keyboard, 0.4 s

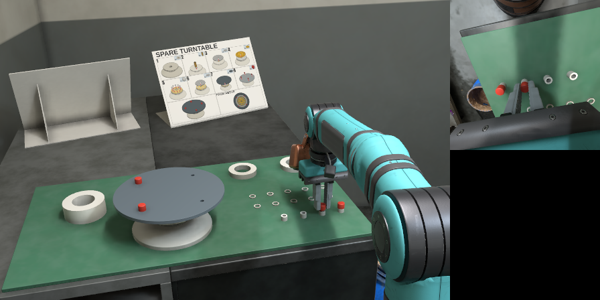R 211 660 1123, 0 100 0, -97 0 -23, 15. Camera 701, -2 41 91, 100 5 0

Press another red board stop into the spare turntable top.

> a62 r30 w10 x15
